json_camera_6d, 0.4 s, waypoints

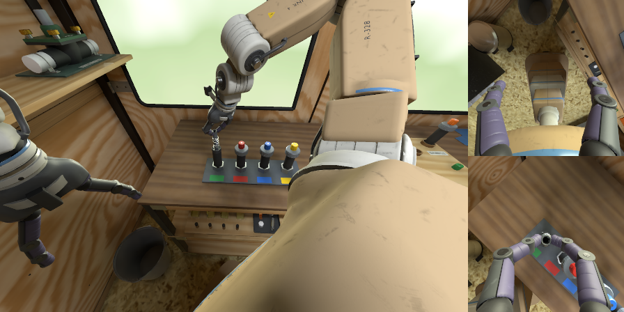R -68 -89 560, -29 36 89, 77 -46 44, 10, tips 0 -14 145, 0 13 146. L -253 122 286, 0 71 71, 62 -56 56, 126, tips 0 75 146, 0 -74 147. Base. Head -52 45. Camera 542, 0 -70 -71
{"right": {"position": [-0.068, -0.089, 0.560], "rotation": [-0.565, -0.813, 0.143, 0.771, -0.458, 0.443], "gripper": 0.010, "thumb": [0.000, -0.014, 0.145], "index": [0.000, 0.013, 0.146]}, "left": {"position": [-0.253, 0.122, 0.286], "rotation": [-0.788, -0.437, 0.434, 0.616, -0.558, 0.556], "gripper": 0.126, "thumb": [0.000, 0.075, 0.146], "index": [0.000, -0.074, 0.147]}, "base": [0.000, 0.000, 0.000], "head": [-0.907, 0.786]}

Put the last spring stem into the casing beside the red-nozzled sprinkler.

{"right": {"position": [-0.068, -0.048, 0.604], "rotation": [-0.564, -0.813, 0.142, 0.771, -0.458, 0.444], "gripper": 0.000, "thumb": [0.000, -0.004, 0.141], "index": [0.000, -0.003, 0.139]}, "left": {"position": [-0.253, 0.122, 0.287], "rotation": [-0.788, -0.436, 0.435, 0.616, -0.558, 0.556], "gripper": 0.126, "thumb": [0.000, 0.075, 0.146], "index": [0.000, -0.074, 0.147]}, "base": [0.000, 0.000, 0.000], "head": [-0.906, 0.786]}
